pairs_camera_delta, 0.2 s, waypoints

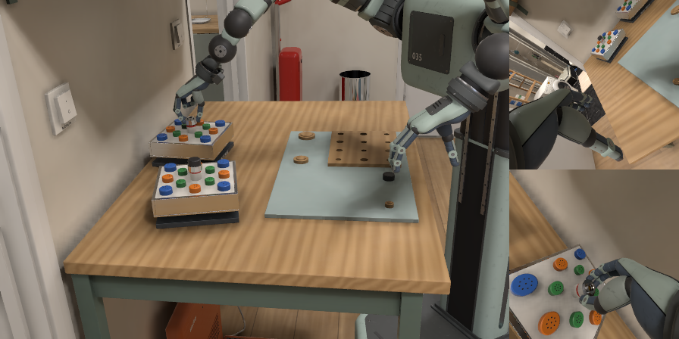R -166 -133 1456, 6 91 41, -99 2 10, 21, tips 11 23 104, 20 57 106, 5 56 105, -8 34 50. L 284 -13 933, 5 91 40, 100 -3 -6, 81, tips 13 10 103, 18 -89 104, 3 -89 105, -11 -90 102. Base. Camera 563, -5 -91 -40

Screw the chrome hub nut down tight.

R: position x=+0 y=+0 z=-4 rotation rx=+1.9 ry=+24.5 rz=+11.2 grip=-15 thumb thumb_x=+5 thumb_y=+8 thumb_z=-2 index index_x=-1 index_y=-6 index_z=-2 middle middle_x=+1 middle_y=-4 middle_z=-1 ring ring_x=+0 ring_y=+0 ring_z=-2 | L: position x=+0 y=+0 z=+0 rotation rx=+0.1 ry=+0.0 rz=+0.0 | base forward=+0 left=+0 turn_left=+0.0
